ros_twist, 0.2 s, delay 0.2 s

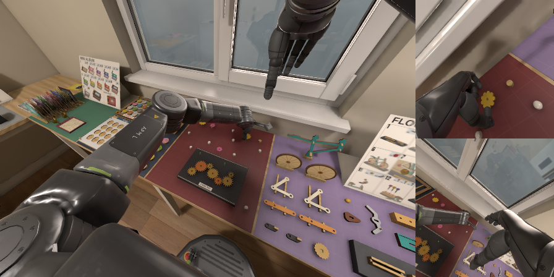R 437 28 432, 0 0 -100, 100 0 0, 96, tips 15 -12 123, 21 106 124, 4 106 125, -13 107 122, -28 104 102. L 666 59 22, 0 0 -100, -99 13 0, 31, tips 15 -16 107, 16 -78 108, 6 -44 74, -10 -41 66, -21 -39 60. Camera 108 34 575, 61 29 -74, 40 -92 -3

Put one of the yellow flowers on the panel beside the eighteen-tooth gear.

right_twist: {linear: {x: 0.000, y: 0.000, z: 0.000}, angular: {x: 0.00, y: 0.00, z: 0.00}}
right_gripper: {position: 0.096}
right_thumb: {thumb_x: 0.000, thumb_y: 0.000, thumb_z: 0.000}
right_index: {index_x: 0.000, index_y: 0.000, index_z: 0.000}
right_middle: {middle_x: 0.000, middle_y: 0.000, middle_z: 0.000}
right_ring: {ring_x: 0.000, ring_y: 0.000, ring_z: 0.000}
right_little: {little_x: 0.000, little_y: 0.000, little_z: 0.000}
left_twist: {linear: {x: -0.005, y: 0.002, z: -0.042}, angular: {x: 0.00, y: 0.00, z: 0.02}}
left_gripper: {position: 0.030}
left_thumb: {thumb_x: 0.000, thumb_y: 0.000, thumb_z: 0.000}
left_index: {index_x: 0.000, index_y: 0.000, index_z: 0.000}
left_middle: {middle_x: 0.000, middle_y: 0.000, middle_z: 0.000}
left_ring: {ring_x: 0.000, ring_y: 0.000, ring_z: 0.000}
left_little: {little_x: 0.000, little_y: 0.000, little_z: 0.000}
